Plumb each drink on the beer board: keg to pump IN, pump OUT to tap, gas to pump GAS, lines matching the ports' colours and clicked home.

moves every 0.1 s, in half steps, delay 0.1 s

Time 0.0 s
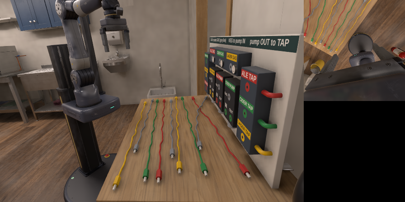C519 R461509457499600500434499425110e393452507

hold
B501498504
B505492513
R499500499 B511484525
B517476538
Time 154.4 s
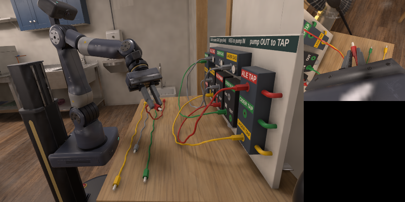C519 R501548383539571441417500445017e404489452

R515478591500462500500
R517494599500464500500
R517506603500466500500
R518512605502466500500
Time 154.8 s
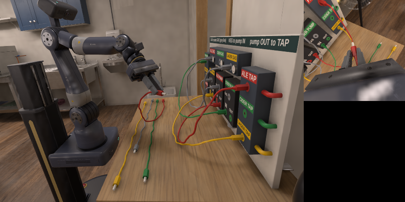C519 R505546405553570453434499425017e394490454

R518514607502464500500
R520514606502464500500
R526516605500464502500
R540518593500464502500
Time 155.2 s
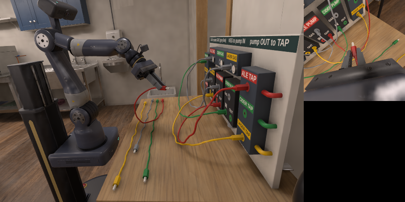C519 R509549425562571467453499412017e389491452

R557520586502464500500
R575520571502466500500
R587522558500466500500
R592532543500470500500
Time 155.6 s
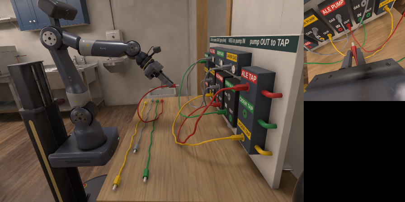C519 R524553442569571484478499402017e402489450

R592542531502478500500
R588556516502486498500
R585568502500492498500
R576570493
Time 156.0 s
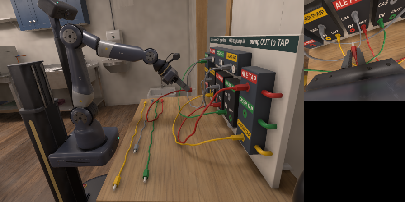C519 R543565447570571493491499400017e424490450

R569568490
R553554491
R535536492
R517518495
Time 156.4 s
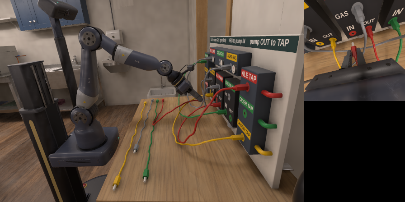C519 R555576445570571493491499400017e439494450

hold
hold
hold
R509494492
R522488486502500500500
